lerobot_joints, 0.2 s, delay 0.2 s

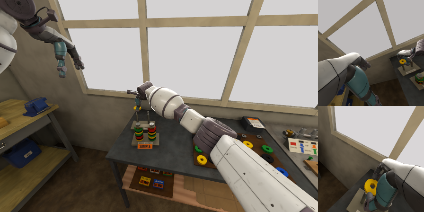R joints 89 -2 -66 53 46 -59 46, 910 257 181, -2 27 -96, 98 21 4, 30, tips 24 23 137, 24 93 139, 9 55 79. L joints 93 63 -36 102 66 -104 34, 669 462 530, 0 0 -100, -99 -17 0, 119, tips 22 14 152, 30 -130 154, 6 -130 154. Torso joints 523. Base. Camera 172 10 661, 85 9 -52, 10 -99 0
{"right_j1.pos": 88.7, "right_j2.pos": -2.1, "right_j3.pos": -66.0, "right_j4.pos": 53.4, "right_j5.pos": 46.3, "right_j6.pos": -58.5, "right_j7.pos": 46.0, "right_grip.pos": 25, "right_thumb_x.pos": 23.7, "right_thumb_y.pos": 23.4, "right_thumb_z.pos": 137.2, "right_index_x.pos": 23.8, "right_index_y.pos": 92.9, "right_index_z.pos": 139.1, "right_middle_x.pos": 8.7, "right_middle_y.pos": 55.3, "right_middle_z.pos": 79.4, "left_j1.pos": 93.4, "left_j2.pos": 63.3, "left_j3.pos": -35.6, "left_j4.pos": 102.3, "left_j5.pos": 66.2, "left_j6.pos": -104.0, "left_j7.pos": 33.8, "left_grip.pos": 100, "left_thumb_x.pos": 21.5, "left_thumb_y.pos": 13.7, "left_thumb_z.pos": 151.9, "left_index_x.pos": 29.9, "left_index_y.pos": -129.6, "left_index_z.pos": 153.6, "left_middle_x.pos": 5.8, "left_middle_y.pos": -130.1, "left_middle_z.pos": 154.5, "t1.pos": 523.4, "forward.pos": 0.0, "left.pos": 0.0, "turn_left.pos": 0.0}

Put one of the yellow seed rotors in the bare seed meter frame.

{"right_j1.pos": 89.7, "right_j2.pos": -2.4, "right_j3.pos": -71.7, "right_j4.pos": 51.8, "right_j5.pos": 49.0, "right_j6.pos": -55.0, "right_j7.pos": 48.4, "right_grip.pos": 13, "right_thumb_x.pos": 24.1, "right_thumb_y.pos": 32.6, "right_thumb_z.pos": 135.5, "right_index_x.pos": 25.2, "right_index_y.pos": 84.0, "right_index_z.pos": 137.1, "right_middle_x.pos": 8.7, "right_middle_y.pos": 55.3, "right_middle_z.pos": 79.6, "left_j1.pos": 93.3, "left_j2.pos": 63.4, "left_j3.pos": -35.6, "left_j4.pos": 102.4, "left_j5.pos": 66.3, "left_j6.pos": -104.0, "left_j7.pos": 33.8, "left_grip.pos": 100, "left_thumb_x.pos": 21.5, "left_thumb_y.pos": 13.7, "left_thumb_z.pos": 151.9, "left_index_x.pos": 29.9, "left_index_y.pos": -129.6, "left_index_z.pos": 153.6, "left_middle_x.pos": 5.8, "left_middle_y.pos": -130.1, "left_middle_z.pos": 154.5, "t1.pos": 523.6, "forward.pos": 0.2, "left.pos": 0.0, "turn_left.pos": 0.0}
